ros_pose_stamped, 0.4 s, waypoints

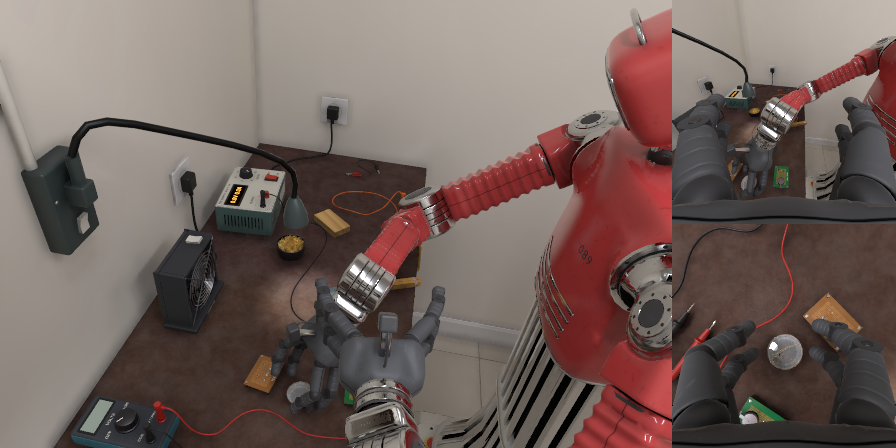R 534 211 802, 40 33 -86, 63 -77 0, 62, tips 18 -39 147, 18 39 146, -18 39 146, -18 -39 146. L 414 255 1091, 14 -98 -10, -99 -14 1, 126, tips 18 74 147, 18 -74 147, -18 -74 147, -18 74 147. Camera 410 706 1553, 12 -78 -61, -98 -19 6
right_pose: {position: {x: 0.5345, y: 0.2108, z: 0.8017}, orientation: {x: -0.907, y: -0.325, z: -0.254, w: 0.089}}
right_gripper: {position: 0.0621}
right_thumb: {thumb_x: 0.0184, thumb_y: -0.0390, thumb_z: 0.1466}
right_index: {index_x: 0.0184, index_y: 0.0391, index_z: 0.1464}
right_middle: {middle_x: -0.0184, middle_y: 0.0391, middle_z: 0.1464}
right_ring: {ring_x: -0.0184, ring_y: -0.0391, ring_z: 0.1464}
left_pose: {position: {x: 0.4142, y: 0.2553, z: 1.0908}, orientation: {x: 0.563, y: -0.484, z: 0.503, w: 0.442}}
left_gripper: {position: 0.1261}
left_thumb: {thumb_x: 0.0184, thumb_y: 0.0740, thumb_z: 0.1466}
left_index: {index_x: 0.0184, index_y: -0.0741, index_z: 0.1465}
left_middle: {middle_x: -0.0184, middle_y: -0.0741, middle_z: 0.1465}
left_ring: {ring_x: -0.0184, ring_y: 0.0741, ring_z: 0.1465}

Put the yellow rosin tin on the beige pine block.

right_pose: {position: {x: 0.5349, y: 0.2106, z: 0.7859}, orientation: {x: -0.907, y: -0.325, z: -0.254, w: 0.090}}
right_gripper: {position: 0.0626}
right_thumb: {thumb_x: 0.0184, thumb_y: -0.0392, thumb_z: 0.1470}
right_index: {index_x: 0.0184, index_y: 0.0395, index_z: 0.1468}
right_middle: {middle_x: -0.0184, middle_y: 0.0395, middle_z: 0.1468}
right_ring: {ring_x: -0.0184, ring_y: -0.0394, ring_z: 0.1469}
left_pose: {position: {x: 0.4142, y: 0.2554, z: 1.0908}, orientation: {x: 0.563, y: -0.484, z: 0.504, w: 0.442}}
